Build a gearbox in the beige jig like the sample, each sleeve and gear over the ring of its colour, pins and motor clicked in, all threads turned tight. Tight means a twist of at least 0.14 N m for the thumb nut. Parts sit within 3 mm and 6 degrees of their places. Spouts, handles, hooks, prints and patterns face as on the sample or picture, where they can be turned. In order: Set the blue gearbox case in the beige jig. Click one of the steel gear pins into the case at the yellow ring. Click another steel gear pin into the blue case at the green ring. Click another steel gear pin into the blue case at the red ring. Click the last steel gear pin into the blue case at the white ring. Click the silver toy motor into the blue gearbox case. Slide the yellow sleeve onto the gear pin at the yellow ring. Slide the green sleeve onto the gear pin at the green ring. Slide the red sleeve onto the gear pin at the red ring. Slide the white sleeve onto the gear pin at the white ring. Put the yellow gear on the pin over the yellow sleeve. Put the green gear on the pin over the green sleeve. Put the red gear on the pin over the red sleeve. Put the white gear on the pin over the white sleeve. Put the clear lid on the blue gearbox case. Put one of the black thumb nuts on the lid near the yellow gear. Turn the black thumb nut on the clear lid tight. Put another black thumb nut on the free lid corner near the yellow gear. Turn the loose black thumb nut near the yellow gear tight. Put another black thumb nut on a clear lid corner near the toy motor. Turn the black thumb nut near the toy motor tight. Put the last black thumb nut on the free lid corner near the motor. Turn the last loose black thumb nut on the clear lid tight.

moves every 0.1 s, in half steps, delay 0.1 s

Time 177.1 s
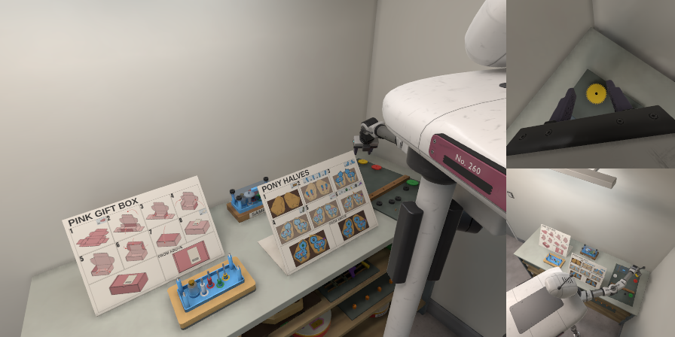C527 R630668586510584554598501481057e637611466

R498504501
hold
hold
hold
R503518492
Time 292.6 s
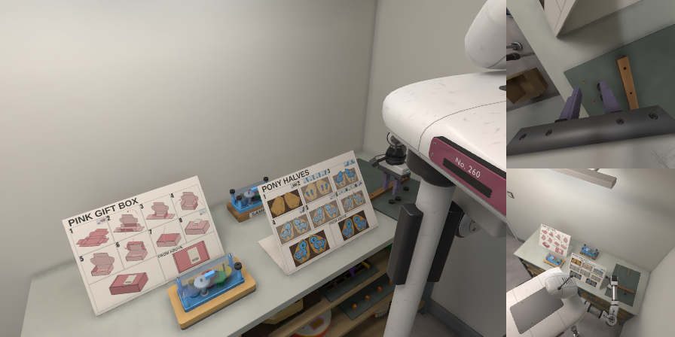C527 R625661487499600499456500590035e687609422

R535552537502476499500
R513544516502488499500
R502526504
R498510501
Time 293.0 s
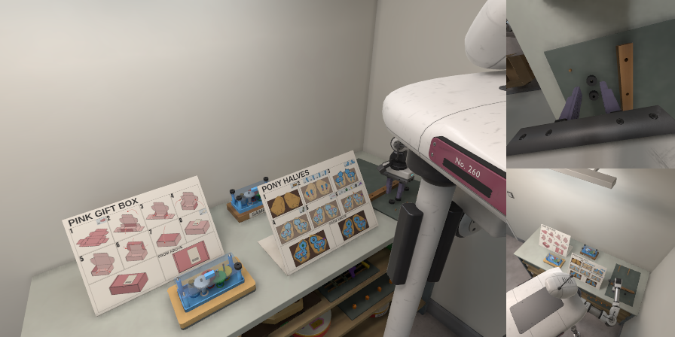C527 R630670492500600500446500584035e687613422

R498502501500498500500
hold
hold
hold
R498520501
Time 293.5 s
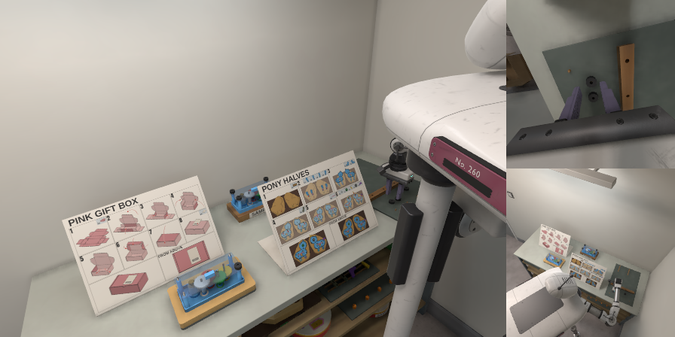C527 R629671492500600500445500584035e687613422

R496538502498500501500
R496544500
R498534501
R502520499
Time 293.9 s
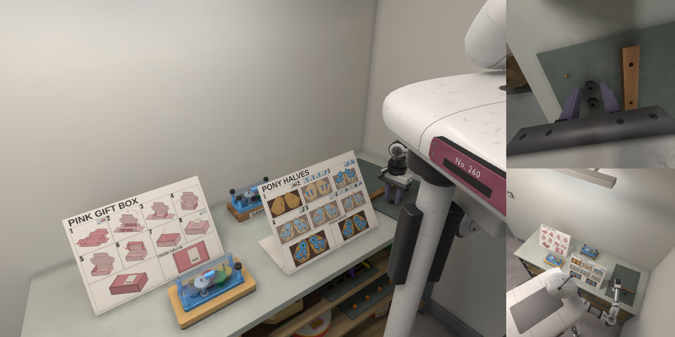C527 R629678492499600499445501584035e686616422

hold
R500500500
R500498500500500500465
hold
R500500500
hold
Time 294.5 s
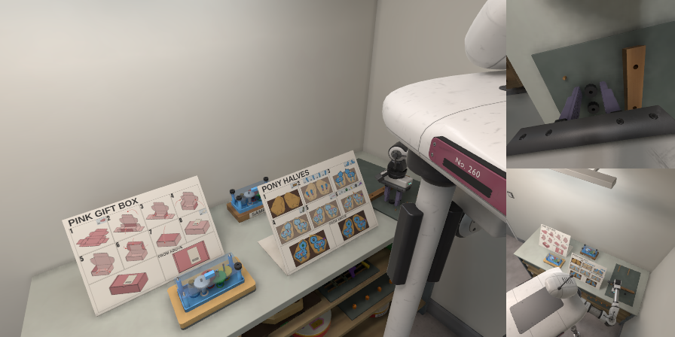C527 R629679492499600499445501584035e686616422

hold
hold
R500498500
R500486500
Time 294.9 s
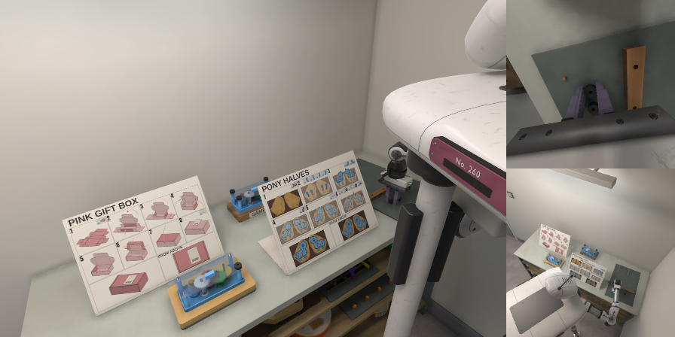C527 R629679492499600499445501584021e686616422

R500472500
R500466500
R500470500
R501482502
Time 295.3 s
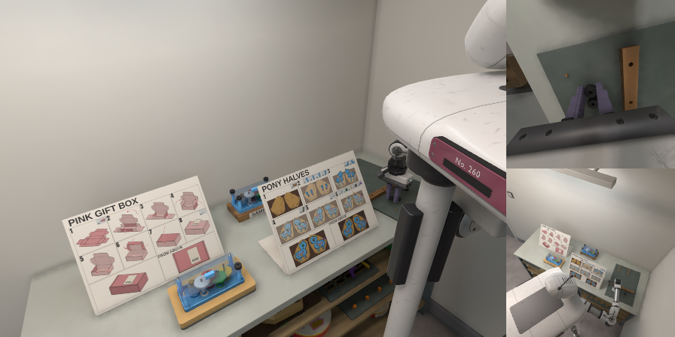C527 R629674492499600499445500584021e686613422

hold
R500500500
hold
R498498496
R490490481500492500500
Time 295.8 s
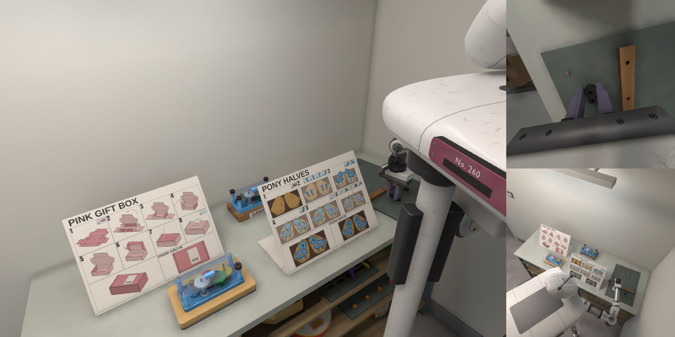C527 R629672492499600499445501584021e686613422

R479480461500484500500
R462470438500474500500e508494483
R448462424500468500500
R437458418498464501500
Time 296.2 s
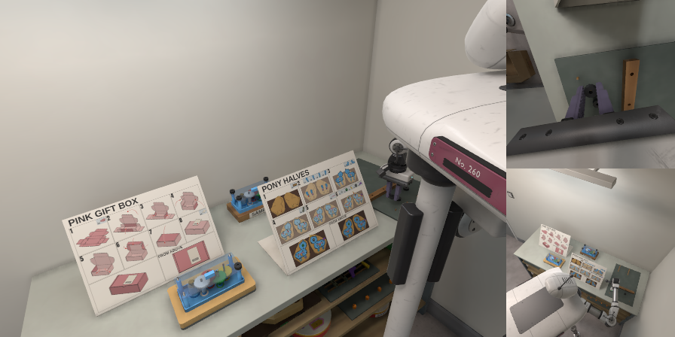C527 R623667483499600499434500575021e688611419

R431458421498464501500
R427458425498464501500
R422460429498464501500
R417462433498462501500
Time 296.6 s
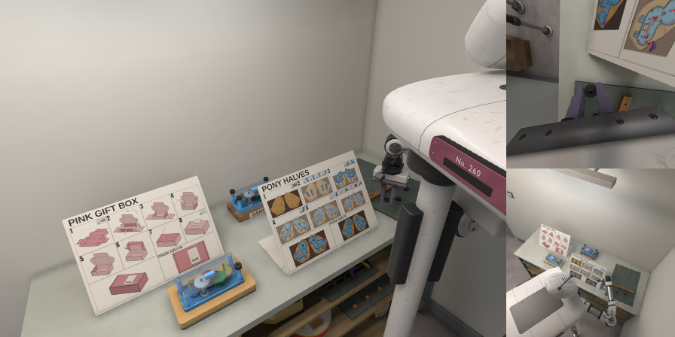C527 R609658467499600499417500556021e686606423

R414464437500462500500
R411464440500464500500
R408464443498464501500e438482585
R404466450498464501500
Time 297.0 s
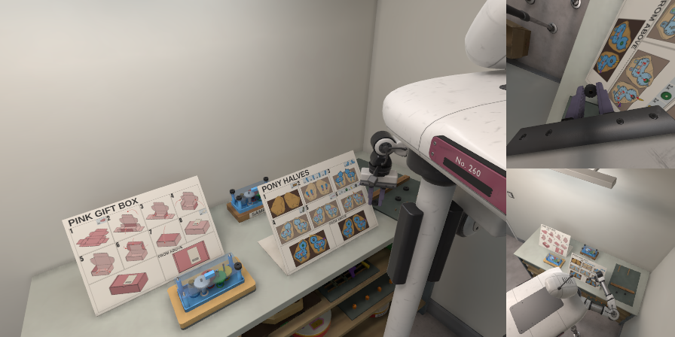C527 R591651454500600499405500532021e677601438

R403468452498462501500
R403468457500462500500
R400468460500464500500
R397470462498464501500
